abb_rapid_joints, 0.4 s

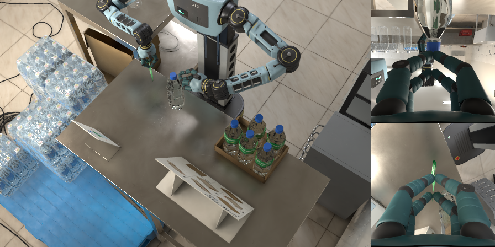R joints 56 39 -68 129 69 -105 -69, 340 -100 193, 1 0 -100, -87 50 -1, 0, tips 18 -5 133, 19 10 133, -19 7 133, -19 -9 132. L joints 62 84 -77 123 -31 50 4, 368 134 292, -1 -93 -38, 100 -1 -1, 0, tips 19 6 131, 19 -7 132, -19 -8 131, -19 5 131. Torso joints 833. Base. Camera 1164 836 1840, -35 -31 -88, -59 80 -5
T_ROB_R: MoveAbsJ [56.2,39.5,-67.5,129.0,68.8,-105.2,-68.8], vmax, fine, tool0;
T_ROB_R: g_MoveTo 0.0;
T_ROB_R: Set_thumb [18.4,-4.5,133.1];
T_ROB_R: Set_index [18.6,10.2,133.2];
T_ROB_R: Set_middle [-18.6,6.8,132.8];
T_ROB_R: Set_ring [-18.6,-8.6,132.4];
T_ROB_L: MoveAbsJ [61.9,84.1,-77.4,123.2,-30.6,49.6,4.3], vmax, fine, tool0;
T_ROB_L: g_MoveTo 0.0;
T_ROB_L: Set_thumb [18.6,6.2,131.3];
T_ROB_L: Set_index [18.6,-6.7,131.6];
T_ROB_L: Set_middle [-18.6,-8.4,130.8];
T_ROB_L: Set_ring [-18.6,4.6,131.0];
Set_torso [833.0];
Set_base [0.0,0.0,0.0];

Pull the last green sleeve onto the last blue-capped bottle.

T_ROB_R: MoveAbsJ [78.6,40.4,-71.4,128.9,89.8,-104.2,-13.7], vmax, fine, tool0;
T_ROB_R: Set_thumb [18.6,2.3,130.2];
T_ROB_R: Set_index [18.6,1.4,130.0];
T_ROB_R: Set_middle [-18.6,-1.7,130.1];
T_ROB_R: Set_ring [-18.6,-2.1,130.0];
T_ROB_L: MoveAbsJ [62.0,84.1,-77.4,123.2,-30.6,49.7,4.4], vmax, fine, tool0;
T_ROB_L: Set_thumb [18.7,4.0,130.4];
T_ROB_L: Set_index [18.6,-2.6,129.8];
T_ROB_L: Set_middle [-18.6,-5.0,129.4];
T_ROB_L: Set_ring [-18.6,0.3,129.4];
Set_base [-0.1,0.0,0.0];
